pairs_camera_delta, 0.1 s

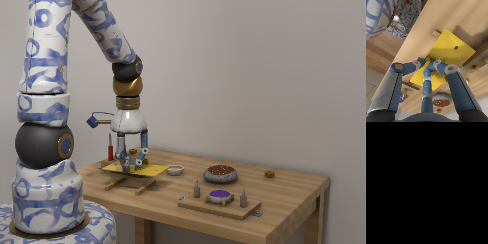R -136 110 1316, 0 98 22, 40 -20 89, 3, tips 0 -14 147, 6 5 145, -6 4 146. Base. Camera 454, -1 -98 -21

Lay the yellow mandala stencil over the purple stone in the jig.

position x=+42 y=-12 z=-30 rotation rx=-0.1 ry=+1.6 rz=-0.2 grip=-2 thumb thumb_x=+0 thumb_y=+16 thumb_z=-8 index index_x=-15 index_y=-11 index_z=-11 middle middle_x=+16 middle_y=-12 middle_z=-12 | base forward=+0 left=+0 turn_left=+0.0
